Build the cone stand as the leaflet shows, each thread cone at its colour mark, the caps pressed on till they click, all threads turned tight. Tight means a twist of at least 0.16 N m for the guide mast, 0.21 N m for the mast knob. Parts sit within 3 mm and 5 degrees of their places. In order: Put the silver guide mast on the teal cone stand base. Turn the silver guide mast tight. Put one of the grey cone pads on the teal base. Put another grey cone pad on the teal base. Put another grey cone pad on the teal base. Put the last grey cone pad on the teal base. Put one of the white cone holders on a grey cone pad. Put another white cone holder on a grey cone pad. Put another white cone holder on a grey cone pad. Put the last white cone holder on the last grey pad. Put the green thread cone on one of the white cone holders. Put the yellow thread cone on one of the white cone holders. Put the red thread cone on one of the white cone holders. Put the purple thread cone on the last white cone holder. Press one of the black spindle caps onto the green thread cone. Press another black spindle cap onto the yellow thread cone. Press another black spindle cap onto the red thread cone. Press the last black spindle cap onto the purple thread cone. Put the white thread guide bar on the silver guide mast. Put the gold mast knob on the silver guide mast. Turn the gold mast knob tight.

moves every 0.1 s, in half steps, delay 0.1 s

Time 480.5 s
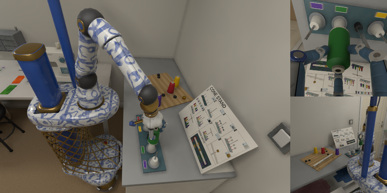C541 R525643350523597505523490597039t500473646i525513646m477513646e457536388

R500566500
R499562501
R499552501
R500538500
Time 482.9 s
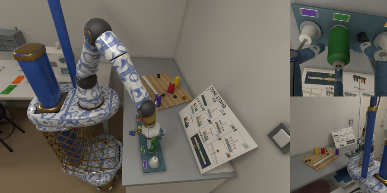C541 R524654350523597505521490597061t500462646i533519647m467519646e461539383

R490410502500482506500
R492400509499476507500
R493398521499472507500
R501406540499468507500
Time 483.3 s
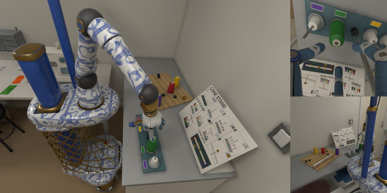C541 R522634352518598507506492599061t500462646i533519647m467519646e453534391

R509416555497466506500
R517434569496466504500
R523448580496468504500
R528464590496470504500
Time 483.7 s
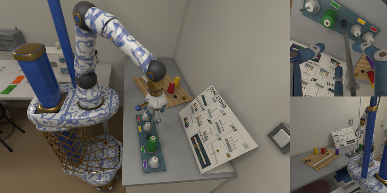C541 R525619366513599507482495598061t500462646i533519647m467519646e449531398

R532476597496470502500
R537488601497470500500
R539496601497472500500
R542502601496474499500
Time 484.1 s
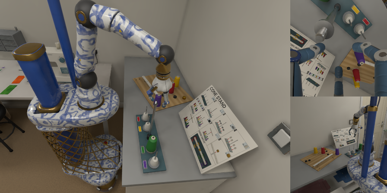C541 R533616387510599506461498592061t500462646i533519647m467519646e451531402

R542508601496476499500
R541512602497478497500
R541514599497478497500
R541518599497478494500
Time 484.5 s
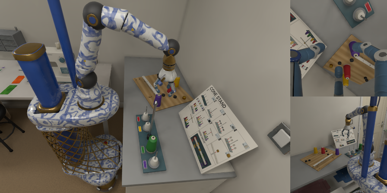C541 R542618409510599505446502584061t500462646i533519647m467519646e458533404

R541520599497480494500
R541520597497480494500
R542522598497480494500
R542524598497480494500
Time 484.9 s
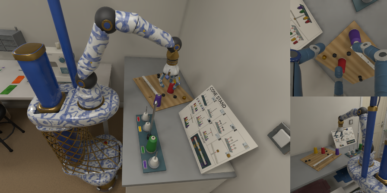C541 R552623430513599503434506575061t500462646i533519647m467519646e468537408

R541524597497480494500
R541526597497482492500
R542526598495482490500
R542526598495482490500
